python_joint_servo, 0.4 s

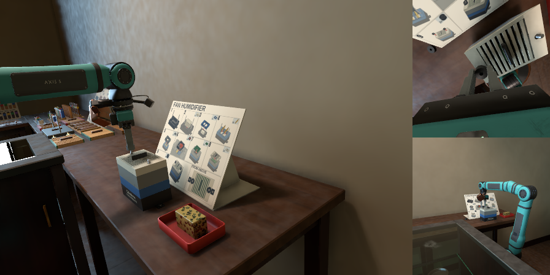R joints -14 -16 108 0 88 -152, 479 103 164, 0 0 -100, -24 -97 0, 26. Camera 250 -765 407, 50 82 -27, 84 -54 -10
arm.servo_j([-0.242, -0.280, 1.887, -0.002, 1.531, -2.659])
arm.gripper.move(0.026)

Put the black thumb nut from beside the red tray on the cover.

arm.servo_j([-0.241, -0.282, 1.902, -0.002, 1.519, -2.659])
arm.gripper.move(0.000)
